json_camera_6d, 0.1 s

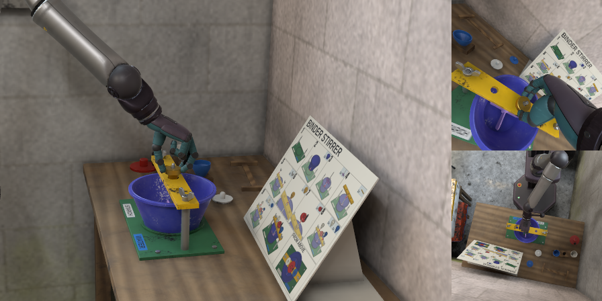R -121 37 1728, -3 95 30, 97 -5 25, 30, tips 15 23 124, 24 68 126, 7 69 125, -10 43 56, -22 42 51. Base. Camera 746, 4 -95 -32
{"arm": {"position": [-0.121, 0.037, 1.728], "rotation": [-0.252, -0.295, 0.922, 0.967, -0.051, 0.248], "gripper": 0.030, "thumb": [0.015, 0.023, 0.124], "index": [0.024, 0.068, 0.126], "middle": [0.007, 0.069, 0.125], "ring": [-0.010, 0.043, 0.056], "little": [-0.022, 0.042, 0.051]}, "base": [0.000, 0.000, 0.000]}

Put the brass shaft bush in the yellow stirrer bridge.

{"arm": {"position": [-0.123, 0.049, 1.731], "rotation": [-0.252, -0.296, 0.922, 0.968, -0.052, 0.247], "gripper": 0.015, "thumb": [0.017, 0.040, 0.121], "index": [0.022, 0.058, 0.123], "middle": [0.006, 0.060, 0.122], "ring": [-0.010, 0.043, 0.056], "little": [-0.022, 0.042, 0.051]}, "base": [0.000, 0.000, 0.000]}
